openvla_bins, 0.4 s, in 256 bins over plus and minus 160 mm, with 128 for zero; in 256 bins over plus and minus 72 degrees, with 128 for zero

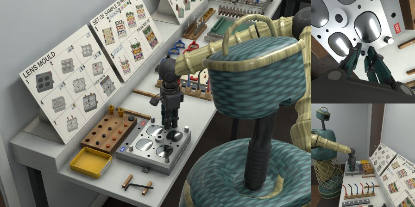R 53 71 1669, 1 81 59, -31 -56 77, 20. Base. Camera 1115, -1 -81 -59

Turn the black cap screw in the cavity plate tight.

128 128 127 127 64 81 45 128 128 128
